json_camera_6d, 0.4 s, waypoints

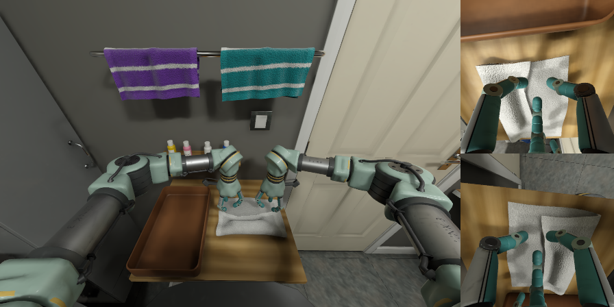R 163 214 648, 0 82 57, -42 51 -75, 35, tips 0 -26 146, 22 13 146, -22 13 146. L -7 213 650, -1 82 57, -40 -52 75, 36, tips 0 26 147, 22 -13 147, -22 -13 146. Base. Head 0 35. Camera 599, 0 -82 -58
{"right": {"position": [0.163, 0.214, 0.648], "rotation": [0.905, 0.240, -0.350, -0.425, 0.514, -0.745], "gripper": 0.035, "thumb": [0.000, -0.026, 0.146], "index": [0.022, 0.013, 0.146], "middle": [-0.022, 0.013, 0.146]}, "left": {"position": [-0.007, 0.213, 0.650], "rotation": [-0.916, 0.219, -0.335, -0.400, -0.522, 0.753], "gripper": 0.036, "thumb": [0.000, 0.026, 0.147], "index": [0.022, -0.013, 0.147], "middle": [-0.022, -0.013, 0.146]}, "base": [0.000, 0.000, 0.000], "head": [0.000, 0.610]}

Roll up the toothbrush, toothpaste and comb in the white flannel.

{"right": {"position": [0.169, 0.209, 0.694], "rotation": [1.000, 0.013, -0.013, -0.019, 0.583, -0.812], "gripper": 0.036, "thumb": [0.000, -0.026, 0.146], "index": [0.022, 0.013, 0.146], "middle": [-0.023, 0.013, 0.146]}, "left": {"position": [-0.002, 0.205, 0.700], "rotation": [-1.000, -0.008, 0.008, 0.011, -0.577, 0.816], "gripper": 0.036, "thumb": [0.000, 0.027, 0.146], "index": [0.022, -0.013, 0.147], "middle": [-0.023, -0.013, 0.146]}, "base": [0.000, 0.000, 0.000], "head": [-0.002, 0.610]}
